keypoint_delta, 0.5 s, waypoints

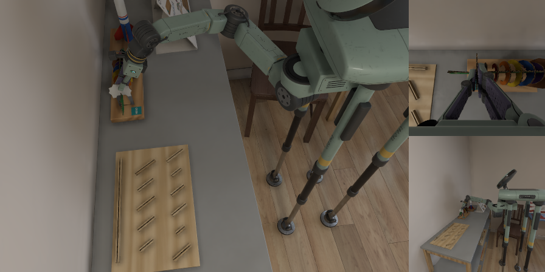R -322 898 810, -51 86 -7, -13 1 99, 3. Base. Camera 1065, -2 84 55, 100 2 0

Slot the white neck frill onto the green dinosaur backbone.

R501513499499500505500500496 B500500500
